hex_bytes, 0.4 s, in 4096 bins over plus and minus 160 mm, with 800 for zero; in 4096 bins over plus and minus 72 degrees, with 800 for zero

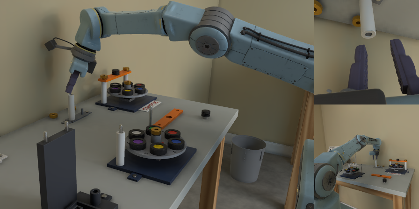R -238 260 899, -38 92 -7, 20 1 -98, 28. Base. Camera 367, 2 32 95, 100 -5 0

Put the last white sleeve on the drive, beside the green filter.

8027E281380A7F68069D3800800800
